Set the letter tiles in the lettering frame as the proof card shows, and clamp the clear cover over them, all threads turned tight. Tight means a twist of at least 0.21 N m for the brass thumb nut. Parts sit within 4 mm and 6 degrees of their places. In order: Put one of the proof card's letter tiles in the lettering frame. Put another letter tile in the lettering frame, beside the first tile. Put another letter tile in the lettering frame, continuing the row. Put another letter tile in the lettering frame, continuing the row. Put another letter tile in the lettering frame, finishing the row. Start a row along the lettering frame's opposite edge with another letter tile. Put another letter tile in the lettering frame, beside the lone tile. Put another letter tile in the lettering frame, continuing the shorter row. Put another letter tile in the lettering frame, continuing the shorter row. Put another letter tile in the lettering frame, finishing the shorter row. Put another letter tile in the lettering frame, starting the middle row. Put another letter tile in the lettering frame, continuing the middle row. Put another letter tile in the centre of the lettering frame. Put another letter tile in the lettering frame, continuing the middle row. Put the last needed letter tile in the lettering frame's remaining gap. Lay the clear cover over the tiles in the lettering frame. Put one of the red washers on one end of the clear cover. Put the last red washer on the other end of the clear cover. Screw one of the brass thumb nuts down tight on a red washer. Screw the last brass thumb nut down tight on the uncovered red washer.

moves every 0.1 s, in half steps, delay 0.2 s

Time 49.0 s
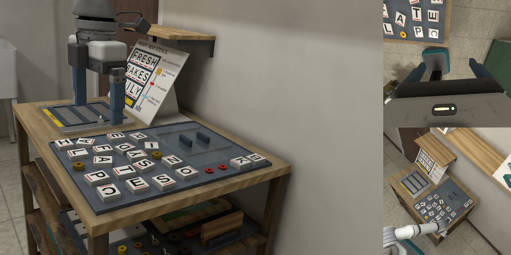C520 R464549397500600500573500431110e389437373

B514508540
B508511507
R501498493 B511513481
R501500496 B522512461
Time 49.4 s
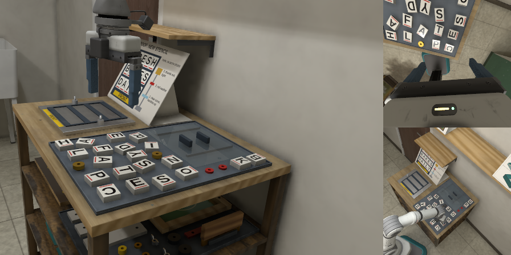C520 R464549420500600500582500443110e394437387

B533510436
R504504501 B540509412
B544507396
R500498497 B543504390
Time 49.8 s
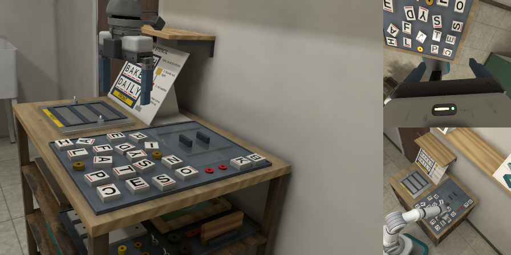C520 R472549423500600500580500440110e399437392

R503500500500502500500 B538503393
B528503407
B515501434
hold
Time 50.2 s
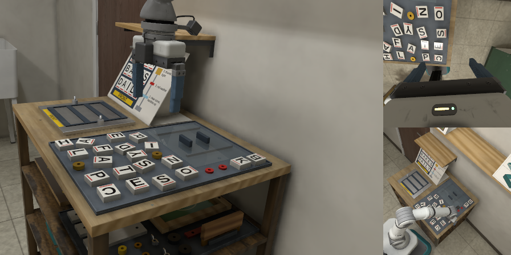C520 R489549415500600500568500427110e412437398

R497498500500498500500
hold
R501500506
hold
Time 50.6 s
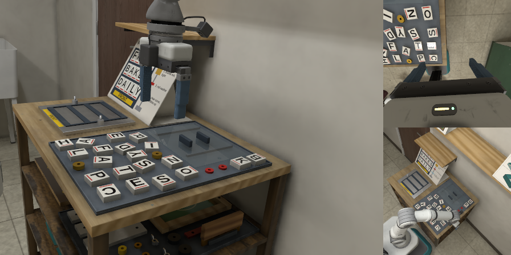C520 R491548408500600500563500422110e415437397

R498500499
hold
hold
hold
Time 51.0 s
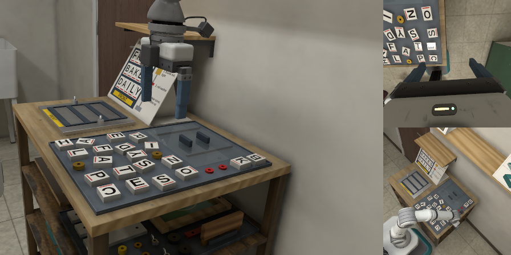C520 R491549408500600500562500422110e415437397

hold
R493510518500502500460 B500500500
R483522540500508500460
R473540568500522500460
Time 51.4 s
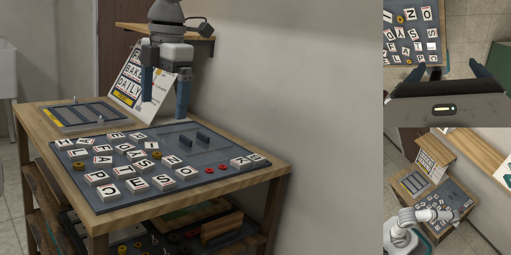C520 R492549408500600500562500422110e416437397

R465550588500540500460
R460556601500556500460
R459560605500568500467
R457560607501574498500
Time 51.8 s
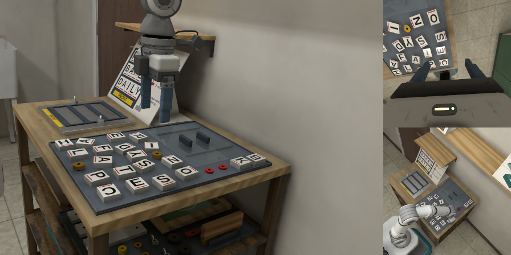C520 R485557423500600500545500411084e417438402

R459560605501574498500
R459560605503574500500
R457562607503574500500
R459564605503574500500
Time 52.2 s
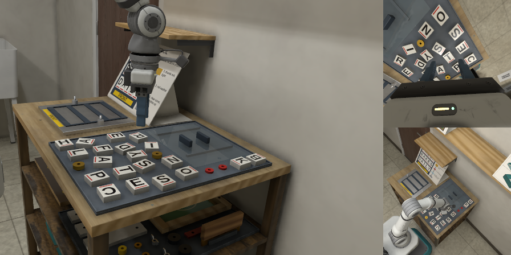C520 R476570445500600499495499400056e421442413

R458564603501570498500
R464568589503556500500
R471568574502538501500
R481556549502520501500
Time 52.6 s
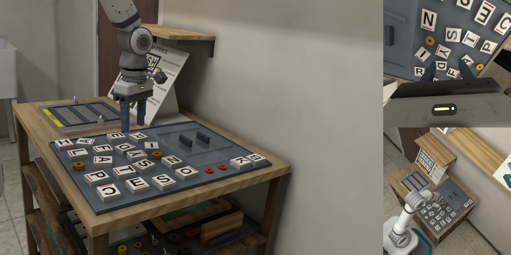C520 R467583466500600499447500415056e425448428

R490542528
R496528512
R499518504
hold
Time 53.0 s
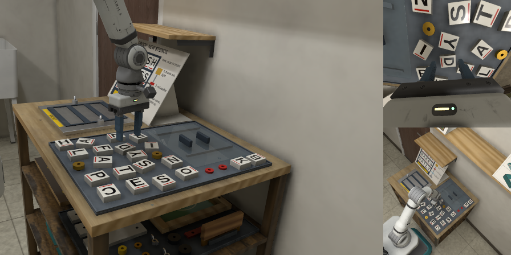C520 R464594475500600500437500422056e429456439

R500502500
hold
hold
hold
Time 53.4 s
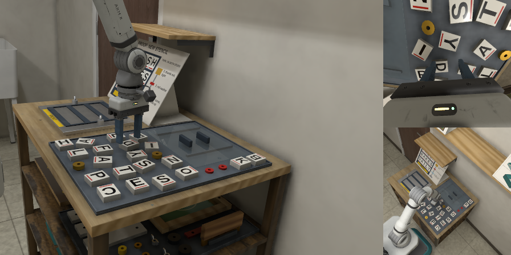C520 R464596475500600500437500422056e430457440

hold
R499498517
R498498534500502500500
R497500542
R497500536
R498500522
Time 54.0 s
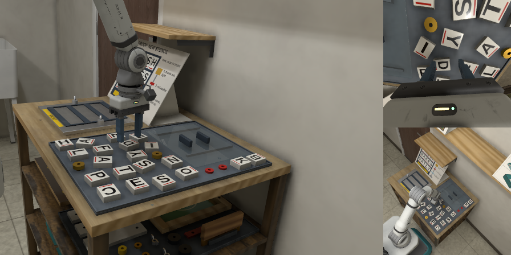C520 R464595478500600500437500423056e430458442

hold
hold
hold
hold
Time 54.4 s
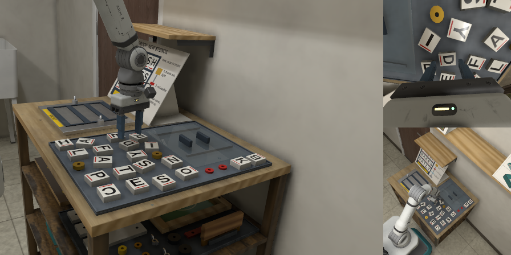C520 R463596483500600500437500423056e429459444

R498514499
R497526497
R497532500
R499528502
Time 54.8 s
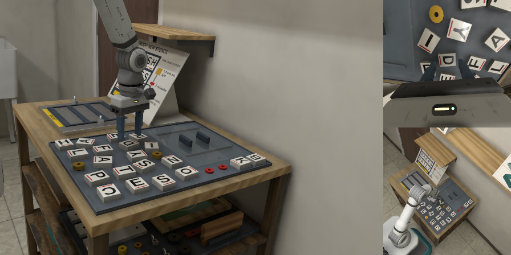C520 R463597483500600500436500423056e429460445

R500520500
hold
R500504500
hold
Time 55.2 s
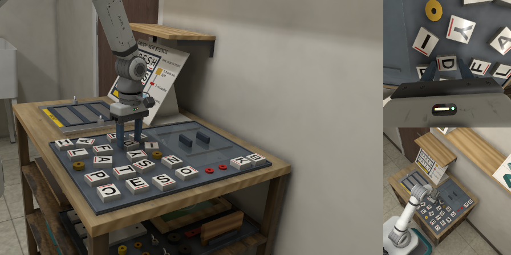C520 R463603483500600500436500423056e432463447

R500500500500500500483
hold
hold
hold
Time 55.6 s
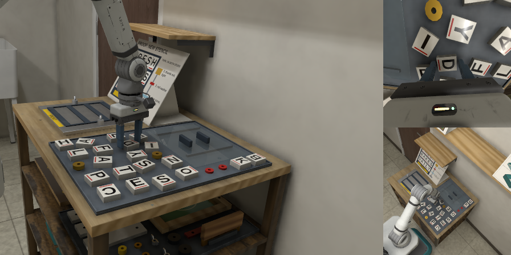C520 R463603483500600500436500423055e432464448

hold
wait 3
R498478499
R495454503500498500500
R474432526501488498500
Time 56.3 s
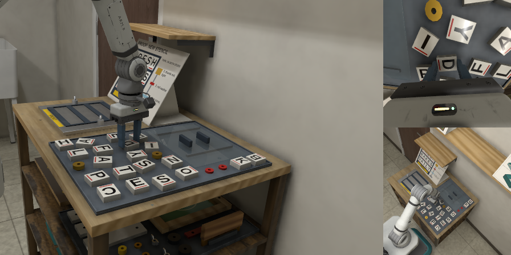C520 R463603483500600500436500423047e432464448

R451430548500474500500
R436448564500454500500
R432472566500436500500
R435488561500428500500
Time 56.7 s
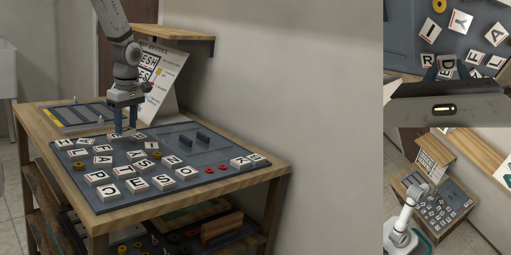C520 R458591488500600500443500418047e424457445

R442494556499426502500
R446498554499426502500
R446500554500426500500
R445500553500426500500
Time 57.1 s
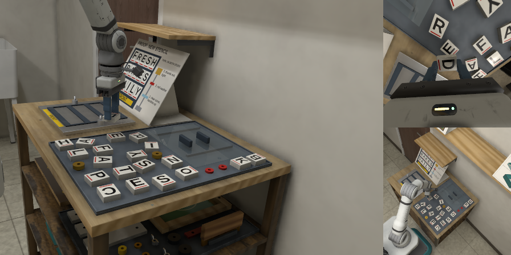C520 R444587500500600500489500401047e416456449

R445500553502426501500
R446500554502426501500
R446500551500426500500
R445498553500428500500
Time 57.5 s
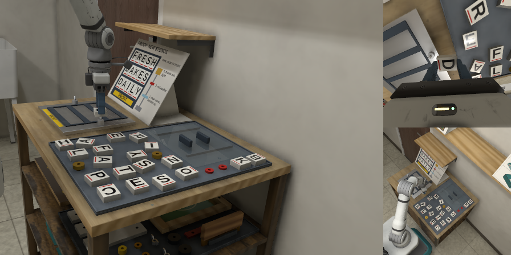C520 R433587511500600500541500409047e410458455

R446498554500428500500
R447500553500426500500
R446500551500426500500
R445500553500426500500
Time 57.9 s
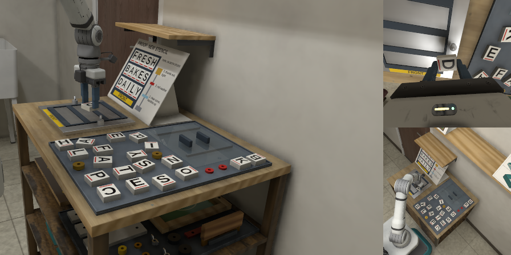C520 R422587522500600500581500441047e404461460

R445500553500426500500
R446500554500426500500
R445500553500426500500
R441502558500426500500
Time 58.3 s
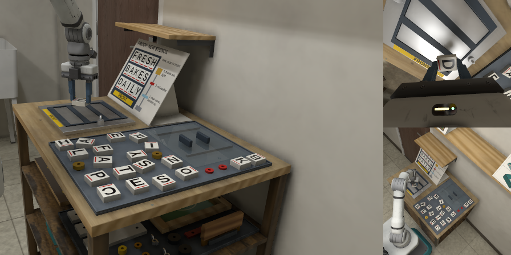C520 R410587533501600500600499491047e397465466

R438506561499430502500
R435514565499442502500
R434524563502456501500
R450530547502474501500
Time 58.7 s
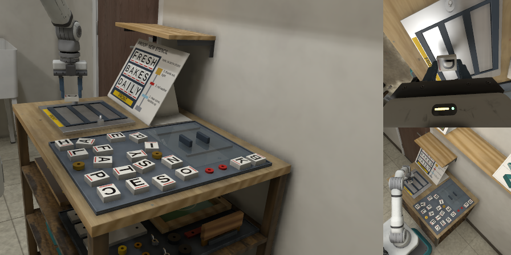C520 R398588544501600499591500542047e391471472

R470530527
R490524512
R496516505
R499508502
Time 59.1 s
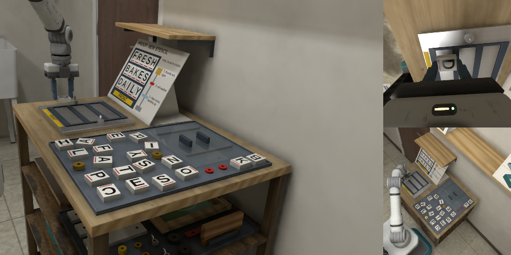C520 R387594554500600499580500560047e386481479

hold
hold
hold
hold
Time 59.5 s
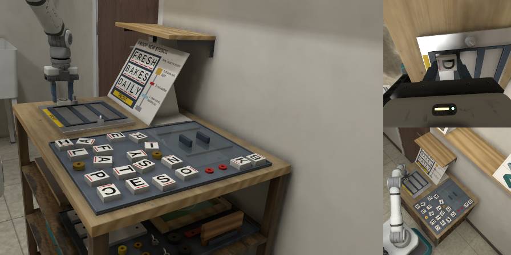C520 R387596555500600500580500560047e386482480

R495498493
R492498488
R490498490
hold
hold
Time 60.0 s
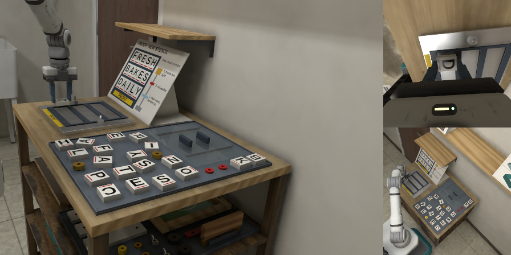C520 R386596553500600500580500560047e385481479

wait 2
R502506501501498498500
R502514501
R500518500
R500518500
